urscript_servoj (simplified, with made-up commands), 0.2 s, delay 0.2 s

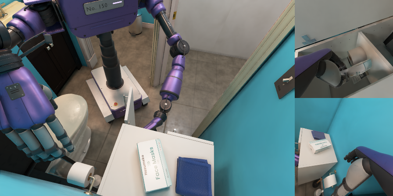R joints 86 54 -46 104 65 -98 38, 805 -462 645, 0 0 -100, 100 0 0, 168, tips 26 -18 216, 37 182 218, 7 183 219, -22 184 213, -49 181 180. L joints 64 11 -84 60 -28 8 9, 981 -140 170, 88 -33 -34, 36 93 0, 11, tips 27 -64 217, 37 -102 220, 7 -99 218, -22 -95 213, -48 -99 191. Torso joints 347. Camera 1173 -318 1186, -47 32 -82, 52 86 3
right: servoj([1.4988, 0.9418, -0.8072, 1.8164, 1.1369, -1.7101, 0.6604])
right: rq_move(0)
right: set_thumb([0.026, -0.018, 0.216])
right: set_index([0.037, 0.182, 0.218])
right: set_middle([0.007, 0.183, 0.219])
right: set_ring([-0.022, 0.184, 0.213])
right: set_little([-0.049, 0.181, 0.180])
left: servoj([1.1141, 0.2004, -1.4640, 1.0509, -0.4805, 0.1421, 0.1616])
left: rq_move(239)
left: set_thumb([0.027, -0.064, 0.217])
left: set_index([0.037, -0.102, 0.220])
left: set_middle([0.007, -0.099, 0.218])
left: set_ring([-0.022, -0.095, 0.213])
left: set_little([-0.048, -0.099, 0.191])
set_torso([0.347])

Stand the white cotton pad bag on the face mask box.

right: servoj([1.4989, 0.9419, -0.8075, 1.8179, 1.1356, -1.7104, 0.6615])
left: servoj([1.1071, 0.3805, -1.5081, 1.3273, -0.4775, 0.0539, 0.1796])
left: rq_move(254)
left: set_thumb([0.027, -0.075, 0.214])
left: set_index([0.036, -0.092, 0.217])
left: set_middle([0.007, -0.096, 0.217])
left: set_ring([-0.021, -0.093, 0.212])
